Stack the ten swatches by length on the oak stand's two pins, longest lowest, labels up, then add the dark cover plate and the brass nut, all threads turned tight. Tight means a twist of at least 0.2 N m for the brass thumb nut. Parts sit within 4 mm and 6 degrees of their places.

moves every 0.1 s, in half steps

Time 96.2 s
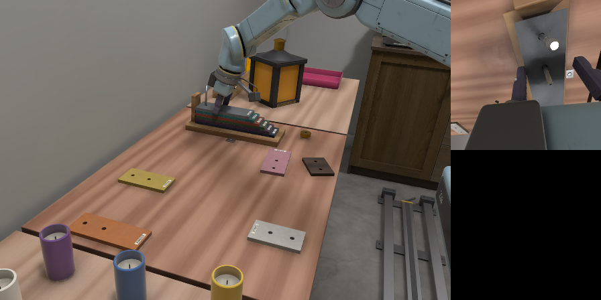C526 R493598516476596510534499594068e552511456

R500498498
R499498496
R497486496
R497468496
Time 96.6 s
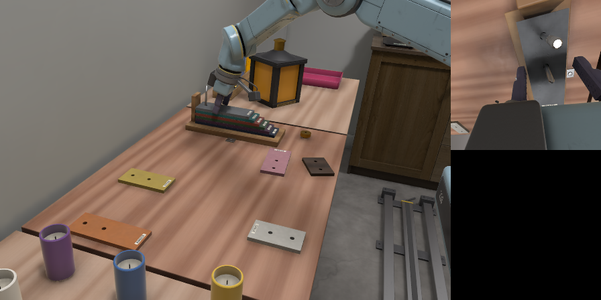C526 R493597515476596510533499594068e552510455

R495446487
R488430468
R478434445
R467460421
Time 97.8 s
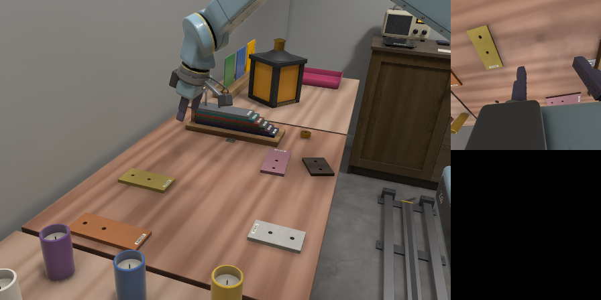C526 R473585466475596510534499594068e540490422

R461510401
R462512403
R460512404
R459512402
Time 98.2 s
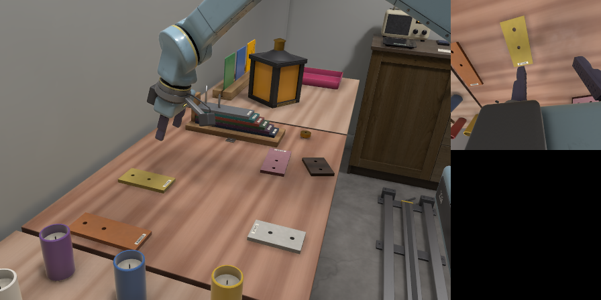C526 R465587445474596510534499594068e535491408

R459514402
R462518403
R462520403
R460522404e483532430
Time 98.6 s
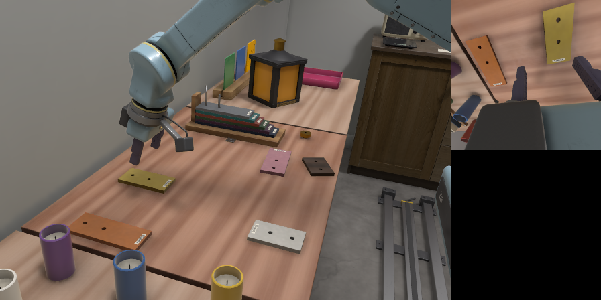C526 R456591423474596510534499594068e531495394

R462526405e482538434
R463530407e482544438
R463540409498500502500e485550442
R467550419e483558452
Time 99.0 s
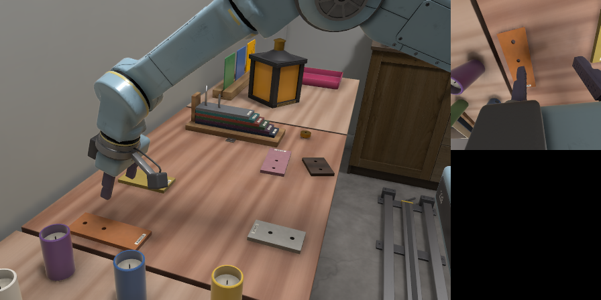C526 R447598403474596510534500594068e527505380

R476552437
R485550462
R493536485
R499516496
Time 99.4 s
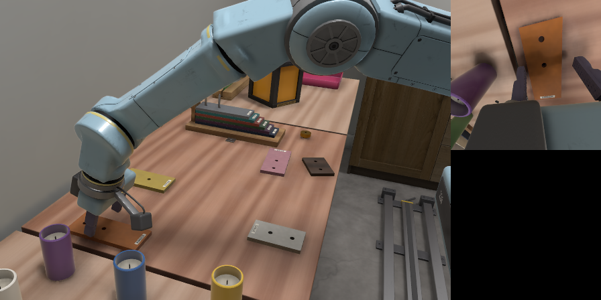C526 R444608393473596509534500594068e524515375

hold
hold
hold
R498502500
R496504501502500500500
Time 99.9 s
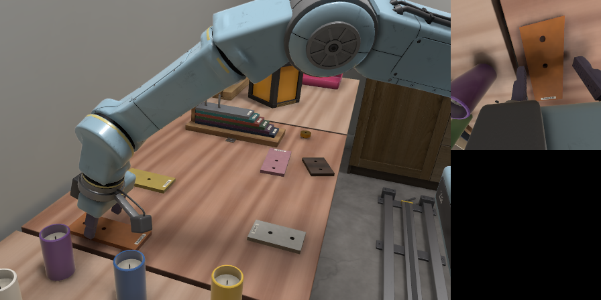C526 R443608393473596509534500594068e524516375

R496508501
R498510500
R500510502
R501510504
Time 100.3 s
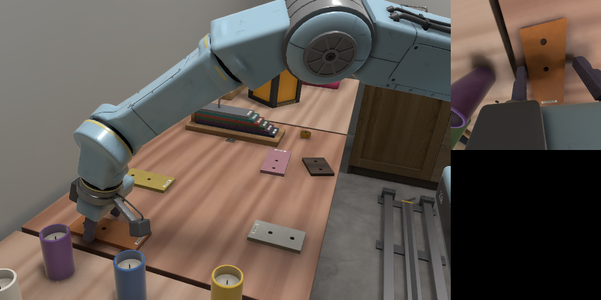C526 R443610393473596510534499594068e524518375

R501512504
hold
R500504500
hold
hold
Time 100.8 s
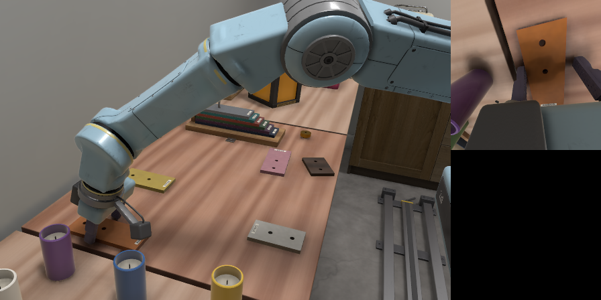C526 R443612394473596510534499594068e523519375

R500502500500498500490
R500502500500498500490
R500502500500500500486
hold
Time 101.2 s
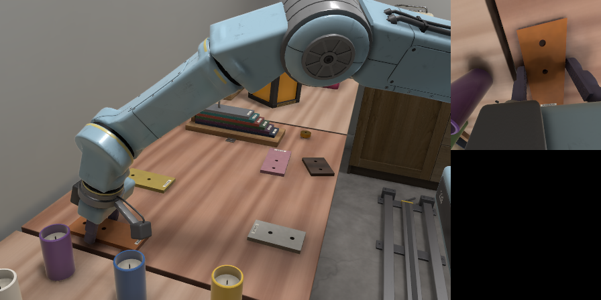C526 R443612394473596510533499594058e524519375

hold
hold
hold
R500502500500500500496
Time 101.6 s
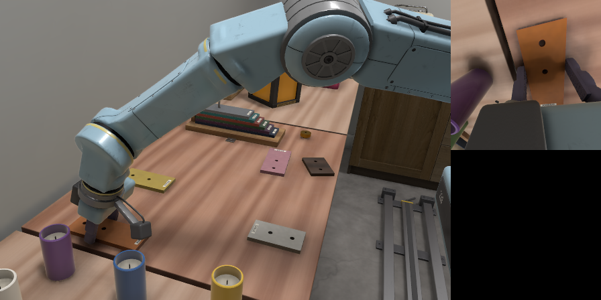C526 R443612394473596510533499594056e524519375

hold
hold
R500484500
R500464500
R500432502
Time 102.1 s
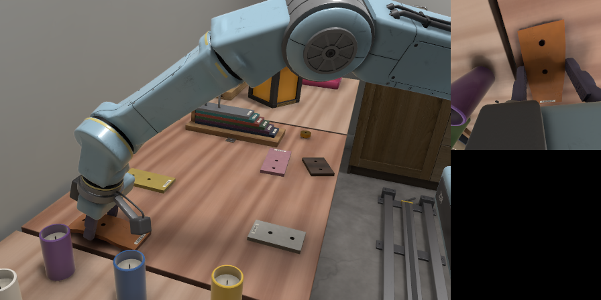C526 R443609394473596510533499594056e524516375

R501412504
R504398511
R511400524
R516406544
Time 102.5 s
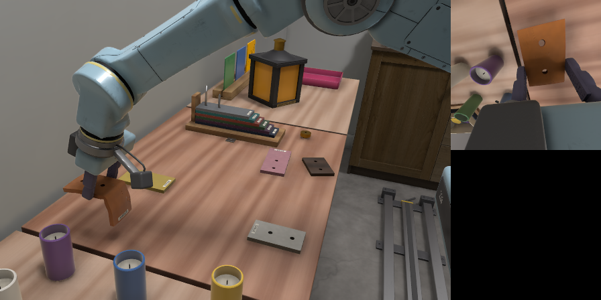C526 R444590396473596510533499594056e529502376

R524420565
R531446582
R535470591
R539488599
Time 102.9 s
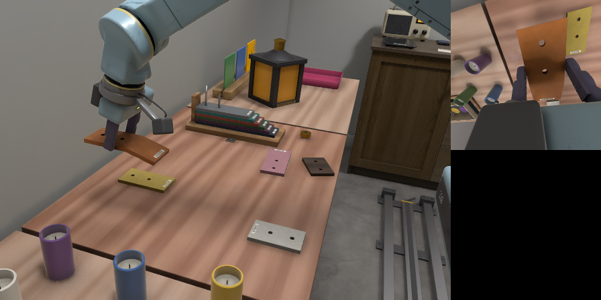C526 R451575413473596510533499594056e534490386

R539496603
R541502602
R541500602e513488561
R541500602e513492561
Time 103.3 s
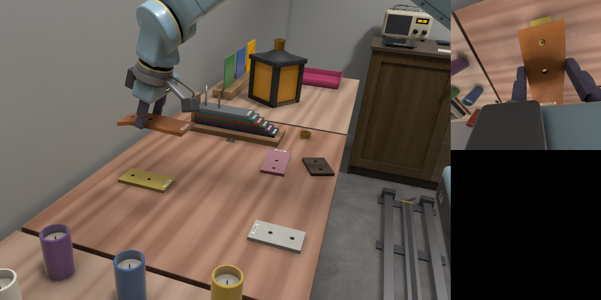C526 R460575436473596510533499594056e537486399

R539502601
R539500603
R539500603
R539500603
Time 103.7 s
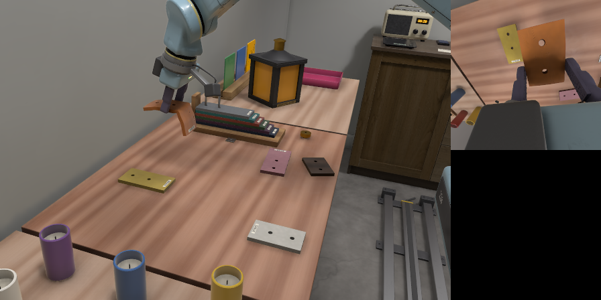C526 R468575458474596510533499594056e540485414

R541502600
R541500602
R541500602
R539502601
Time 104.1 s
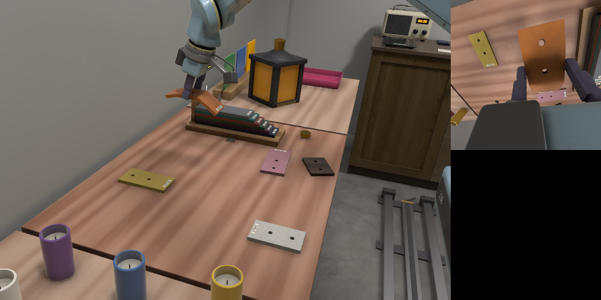C526 R477575480474596510533499594056e545487429

R539502601
R541500600
R541502600
R538504595500500502500
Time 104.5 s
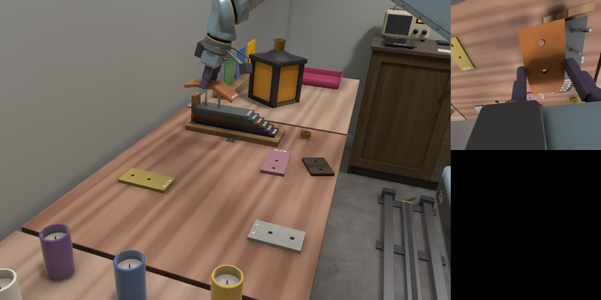C526 R486575502474596510533499594056e550493443

R535510589
R526518562
R512524532
R504518511
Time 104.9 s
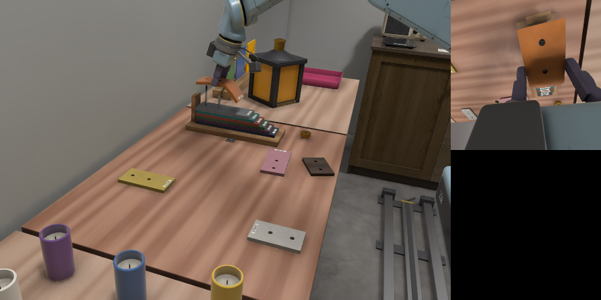C526 R492578515473596510533499594056e554501452

hold
hold
hold
hold
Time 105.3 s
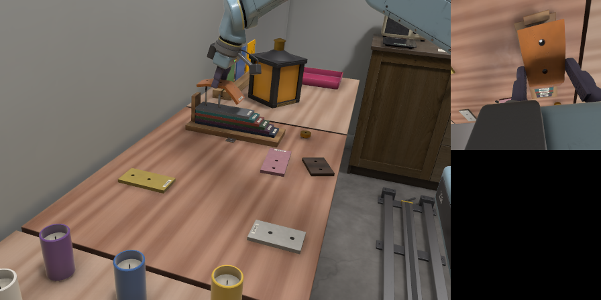C526 R492580516473596510533499594056e554501453

hold
R498504500
R498508500
R498510500
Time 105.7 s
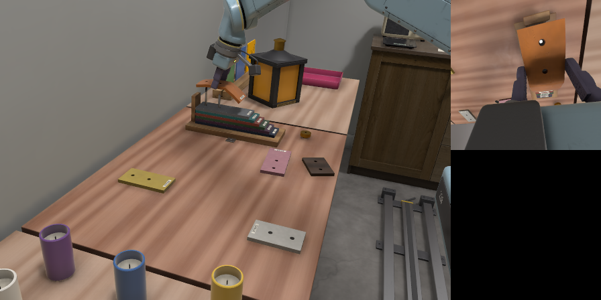C526 R491580516473596510533499594056e554502453

R500510500
R500510500
R500512500
R500512500
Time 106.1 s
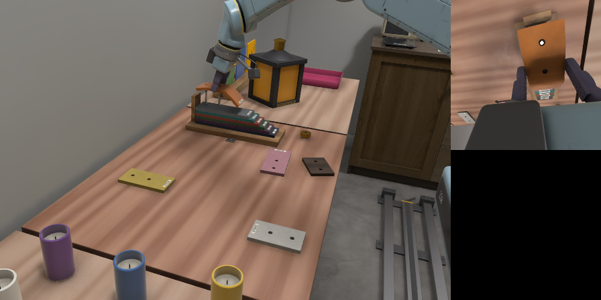C526 R491582516473596510533499594056e553503453

R502512500
hold
R500502500
hold
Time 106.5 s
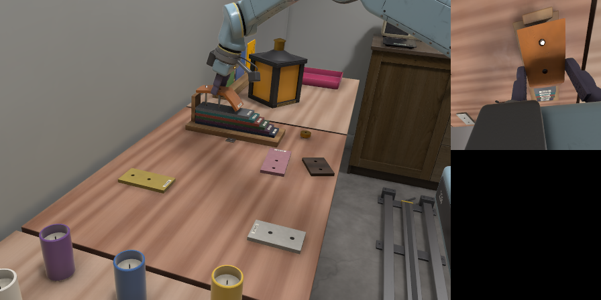C526 R492584516473596510533499594056e553504453

hold
R500508500
R500516500
R500524500e492514499
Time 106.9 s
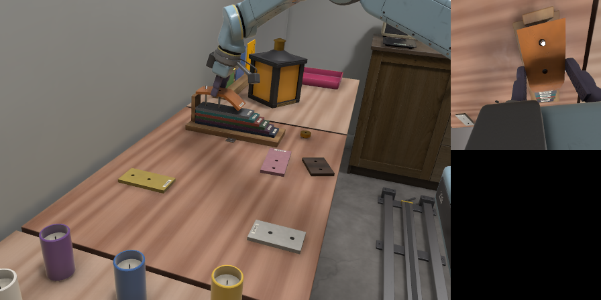C526 R491586516473596510533499594056e553505454

R500524500
R500528500
R500532500
R500532500
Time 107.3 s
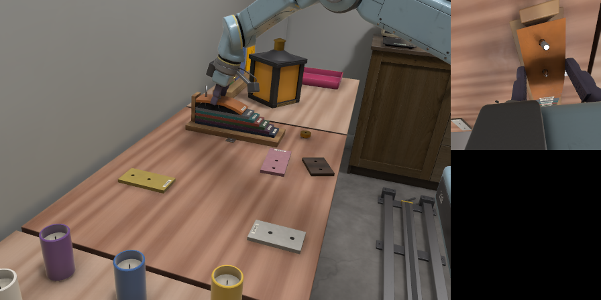C526 R492592516473596510533499594056e552509454

R500526500
hold
R500506500
hold
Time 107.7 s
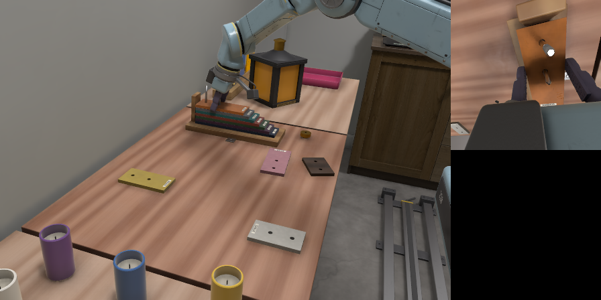C526 R492596516473596510533499594056e551511455

hold
R500500500500500500512
hold
hold
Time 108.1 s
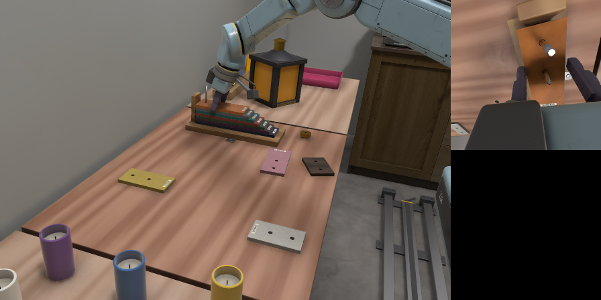C526 R492596516473596510533499594064e551511455

hold
hold
R500498498
R499494496
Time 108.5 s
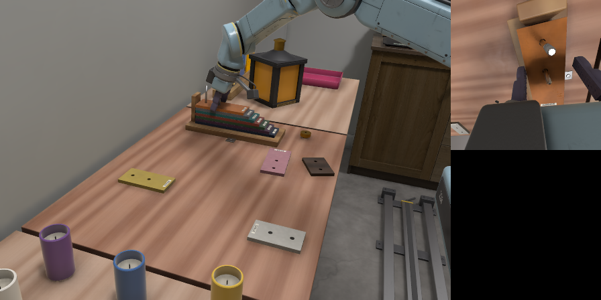C526 R492595516473596510533499594068e551510455

R499478494500498500500
R505464493500494500500
R518462478500478500500
R534470463500462500500
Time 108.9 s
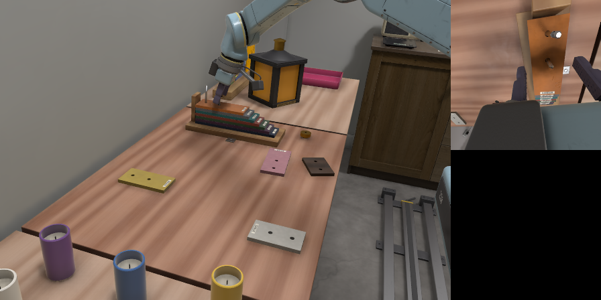C526 R494589512472596507522499598068e554504454

R543484456500456500500
R544498451498454500500
R544508451498452500500
R546510451500452502500
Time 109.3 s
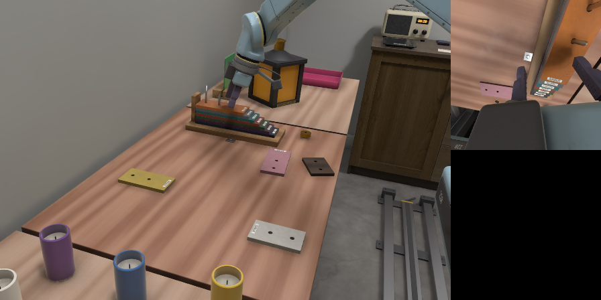C526 R504589502471596497487500599068e563493456

R548508450500452502500
R546508451498454500500
R546510453498454500500
R546510453500452500500
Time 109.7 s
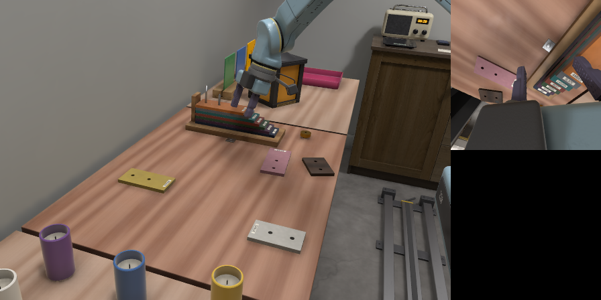C526 R514591491474596486453500588068e571487459

R546508453500452500500
R546510453498454500500
R546512453498454500500
R546512453500454500500e519488503
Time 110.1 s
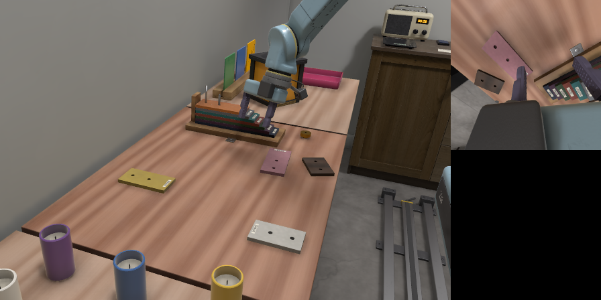C526 R524593481480595478425500566068e578484461

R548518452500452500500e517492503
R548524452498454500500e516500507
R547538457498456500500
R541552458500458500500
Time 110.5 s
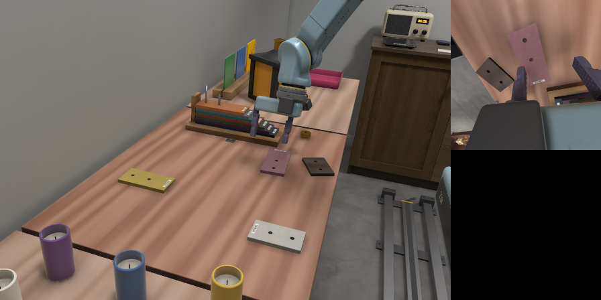C526 R535600471489595472407500536068e582484463

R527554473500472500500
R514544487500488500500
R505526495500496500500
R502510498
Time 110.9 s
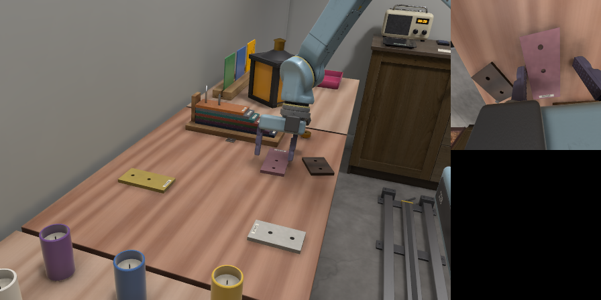C526 R537608468492595471404500527068e580489466

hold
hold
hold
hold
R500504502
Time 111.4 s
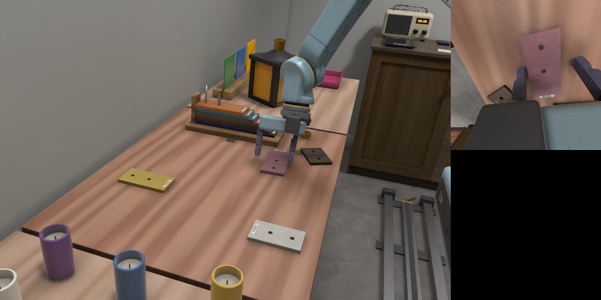C526 R538608468492595471404500527068e580490466

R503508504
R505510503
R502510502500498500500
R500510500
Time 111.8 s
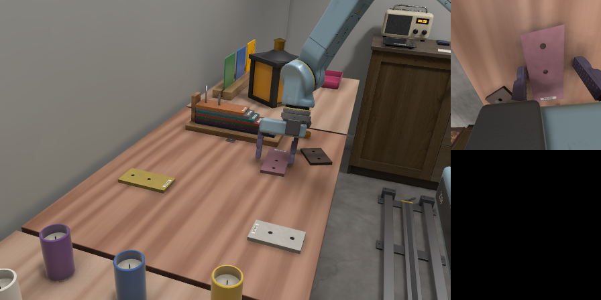C526 R538610468492595471403500526068e580491467

R498512500
R496512503
R496510503
R498506500
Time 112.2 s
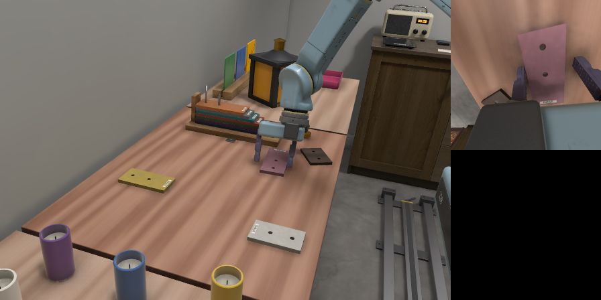C526 R538612469492595471403500526068e579493468

hold
hold
R500502498500500500485
hold
hold
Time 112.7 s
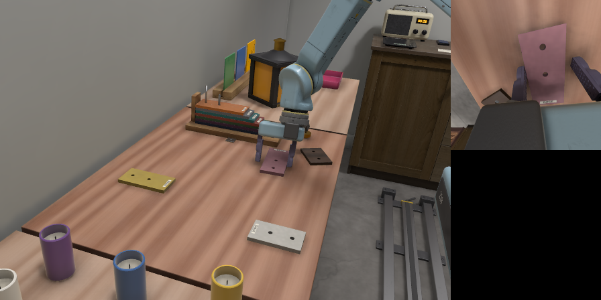C526 R538612469492595471403500526060e579493467

hold
hold
hold
R500484498500500500496
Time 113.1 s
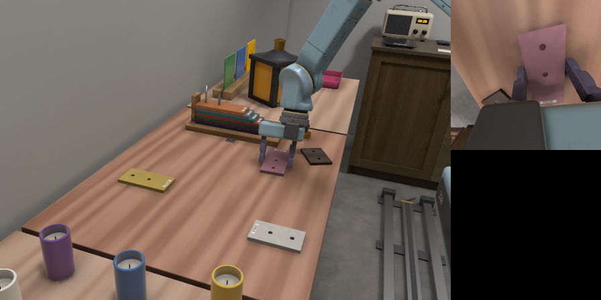C526 R538612469492595471403500526056e579493467

R500460500
R498428502500502500500
R498408502
R494394503498508500500
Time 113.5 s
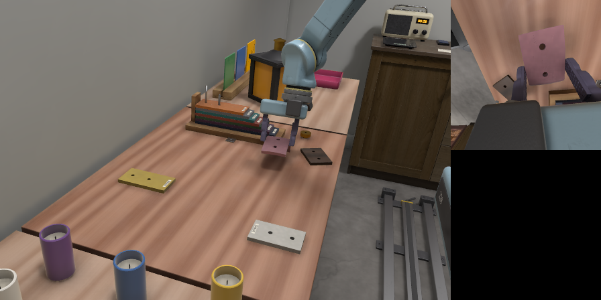C526 R537596469491595471404499528056e583483463

R491390508498516498500
R483402517500530498500
R476424523500540500500
R471454528500548500500
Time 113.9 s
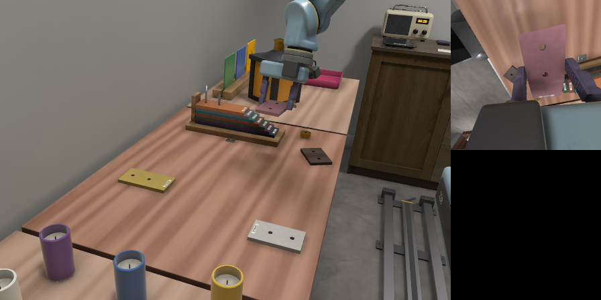C526 R533576473485595474414500551056e588471454

R471482528500552500500e485492484
R469498528500550500500e478500490
R471500530500550500500
R473502529500550500500
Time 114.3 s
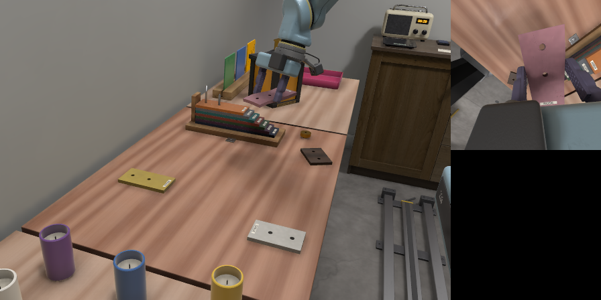C526 R527575479476595482439500579056e585470452

R471502530500552500500
R471502528500550500500
R473500529500550500500
R473500529502552500500
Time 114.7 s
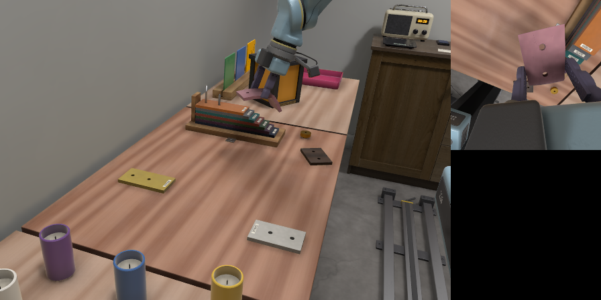C526 R521575486471595492474500597056e579471450

R473502529502550500500
R473502529500550500500
R471502532500552500500
R461502540502550500500
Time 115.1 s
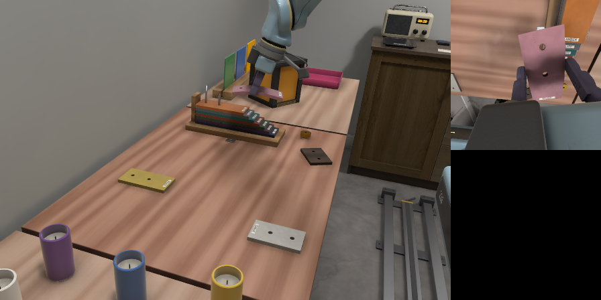C526 R514575493470595504513500599056e572473446

R451502552500546498500
R437504567500532498500
R426502575500518500500
R428506572
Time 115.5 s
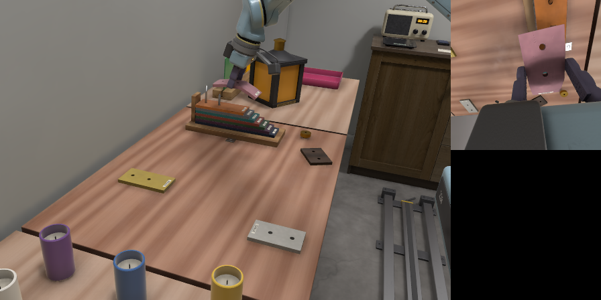C526 R500576507472595510533500594056e560485446

R435508567
R452516550
R471524532
R485520517
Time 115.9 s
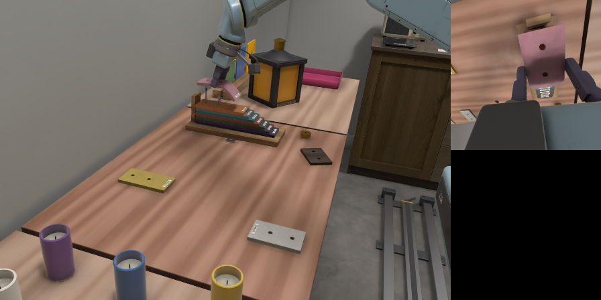C526 R491580516472595510533500594056e554501452

hold
hold
hold
hold
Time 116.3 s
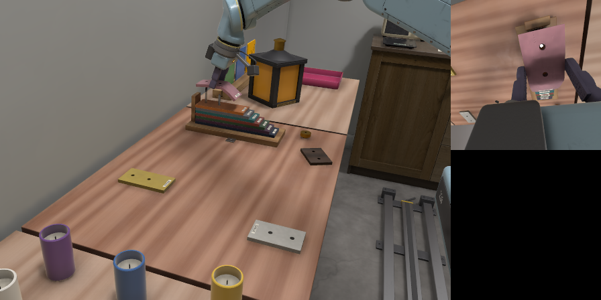C526 R490580517472595510533500594056e553503453

hold
R500502500
hold
R500506500
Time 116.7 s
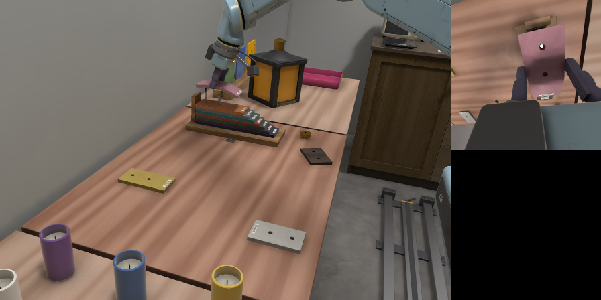C526 R490580517472595510533500594056e553503453

R500510500
R500514500
R500512500
R500512500
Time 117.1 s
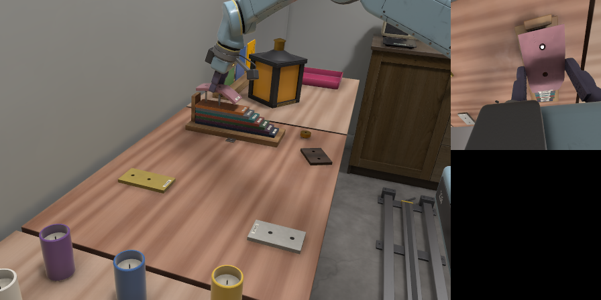C526 R490583517472595510533500594056e553504453

R500510500
hold
hold
hold
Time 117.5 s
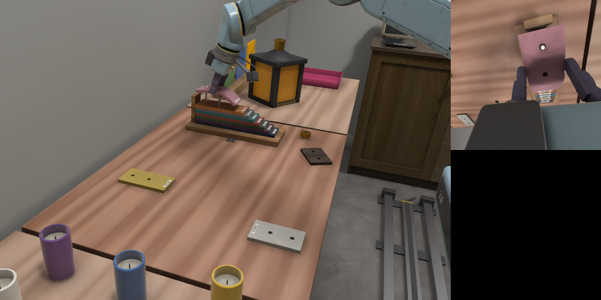C526 R490584517472595510533500594056e553505454

R500508500
R500518500
R500528500
R500532500
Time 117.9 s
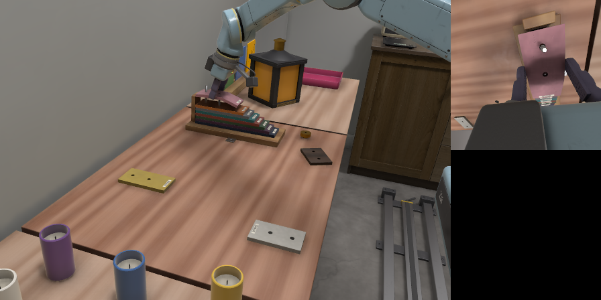C526 R490587517472595510533500594056e553507454

R500534500
R500530502
R500518500
hold
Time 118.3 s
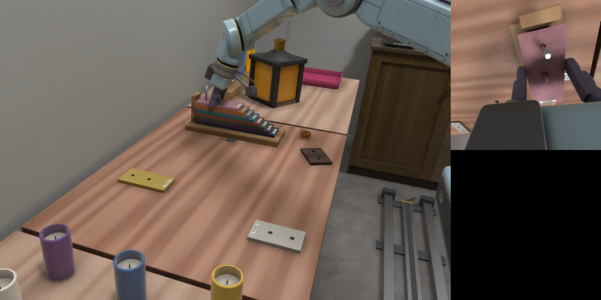C526 R490593517472595510533500594056e552510455

hold
R500500500
R500500500500500500512
hold
